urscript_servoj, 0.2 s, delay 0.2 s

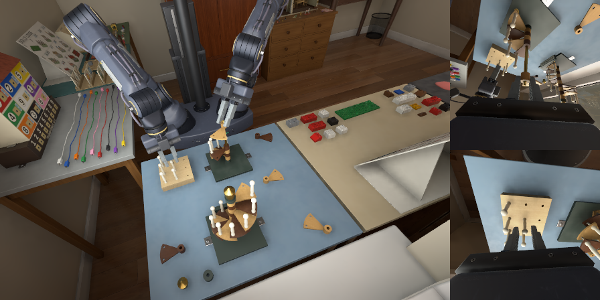R joints -5 7 5 118 -27 50 15, 391 -201 821, 17 3 -99, -17 99 0, 25. L joints -4 8 30 109 -6 41 -26, 411 0 943, 32 -51 -80, 85 52 0, 18. Torso joints 329. Base. Camera 919 -126 1363, -67 16 -72, 32 94 -9
servoj([-0.0849, 0.1270, 0.0905, 2.0669, -0.4629, 0.8814, 0.2585]) # right
rq_move(196) # right
servoj([-0.0645, 0.1471, 0.5161, 1.9005, -0.0984, 0.7220, -0.4600]) # left
rq_move(214) # left
set_torso([0.329])
set_base([0.000, 0.000, 0.0000])

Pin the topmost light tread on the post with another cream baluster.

servoj([-0.0834, 0.1315, 0.0885, 2.0721, -0.4656, 0.8714, 0.2604]) # right
rq_move(255) # right
servoj([-0.0469, 0.2370, 0.4749, 2.0464, -0.1501, 0.4983, -0.4749]) # left
rq_move(255) # left
